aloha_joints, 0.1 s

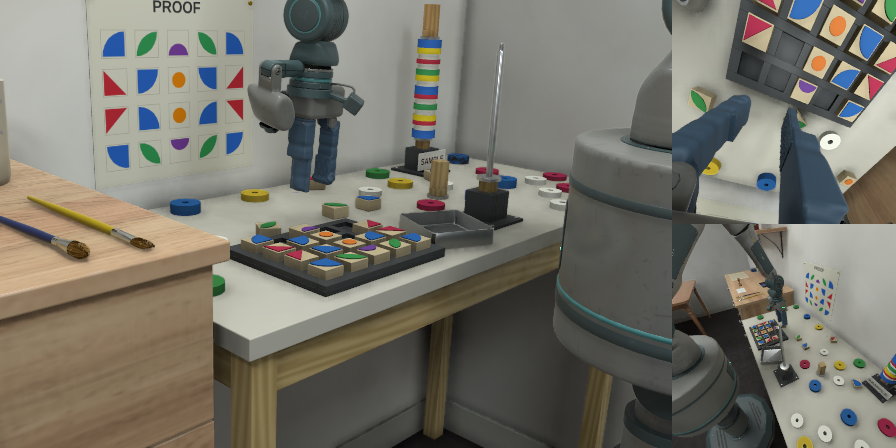R joints -14 42 109 2 26 14, 550 133 90, 5 3 -100, 3 100 3, 42. Torso joints 229. Base. Camera -150 1013 348, 56 -78 -28, -81 -59 4
[-0.242, 0.740, 1.895, 0.036, 0.448, 0.236, 0.47, 0.229, 0.000, 0.000, 0.000]

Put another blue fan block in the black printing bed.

[-0.127, 0.739, 1.902, 0.079, 0.447, 0.004, 0.47, 0.229, 0.000, 0.000, 0.000]
